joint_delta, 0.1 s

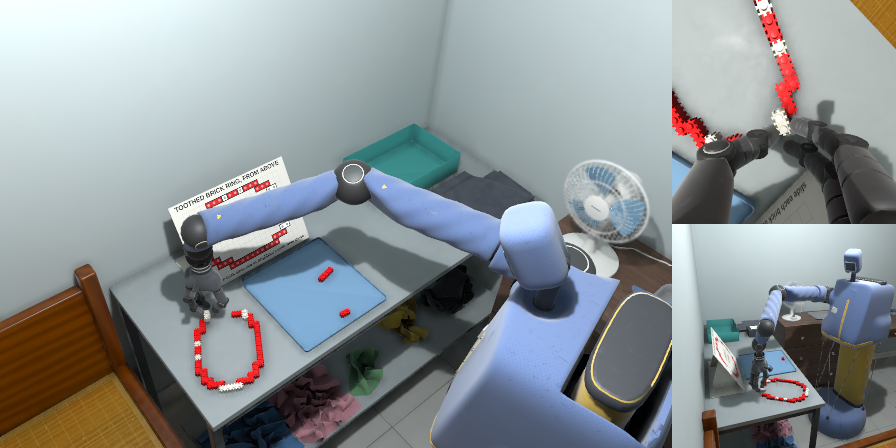R joints 99 -6 -114 54 -73 22 130, 919 173 822, 0 1 -100, 93 37 0, 8, tips 0 -18 177, 15 17 178, -15 10 177. Torso joints 595. Base. Camera -61 921 2320, 41 -59 -69, -80 -60 3

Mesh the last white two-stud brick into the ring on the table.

R496499499497502498499492t500503499i500496498m500500500 B500500500
